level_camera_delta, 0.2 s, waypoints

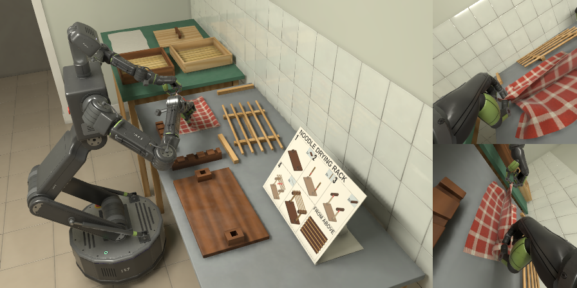R -167 1115 1748, 36 93 12, -7 -10 99, 0, tips 17 35 106, 20 49 107, 7 45 63, -10 43 56, -22 42 51. L -245 1109 2010, 50 87 -6, -86 48 -14, 0, tips 17 -37 106, 19 -51 108, 6 -45 63, -10 -43 56, -22 -42 51. Base. Camera 1166, -2 59 81, 100 3 0

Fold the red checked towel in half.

R477523492500500500500t501508496i502492495m500500500r500500500l500500500 L478523492501500497500t501492496i502508495m500500501r500500500l501501500
